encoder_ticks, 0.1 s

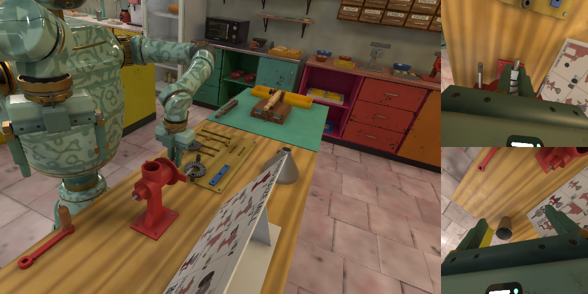R joints 136 58 -114 112 -104 114 -137, 410 -287 340, 0 0 -100, 50 87 0, 110. L joints 101 17 -105 101 120 -91 19, 427 35 155, 0 0 -100, 100 0 0, 14. Torso joints 373. Base. Camera 799 -523 622, -32 80 -51, 90 43 10
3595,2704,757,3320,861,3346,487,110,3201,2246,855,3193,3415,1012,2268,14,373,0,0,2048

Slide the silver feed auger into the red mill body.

3596,2704,757,3321,861,3347,487,110,3199,2235,857,3186,3418,1012,2266,0,373,0,0,2048
